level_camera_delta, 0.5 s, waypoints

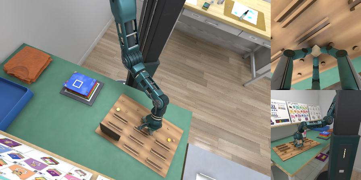R 216 839 175, 0 100 0, 7 0 100, 29, tips 0 -22 150, 21 12 151, -19 11 151. Base. Camera 863, 14 89 44, 99 -15 0

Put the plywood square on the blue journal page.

R500491500500500500484t500504499i491495497m509495497 B500500500
